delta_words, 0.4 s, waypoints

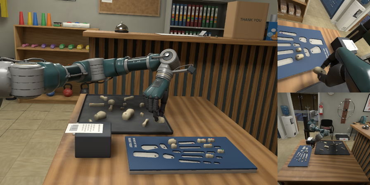R 90 328 911, 7 100 -5, -60 0 -80, 5, tips 15 32 124, 16 59 126, 7 45 67, -10 41 59, -21 40 53. Base. Camera 413, 1 26 97, 100 -6 0

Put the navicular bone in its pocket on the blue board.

R right 13 down 5 near 80 cw 32 close 5t501507498i501493498m500500500r500500500l500500500 B500500500
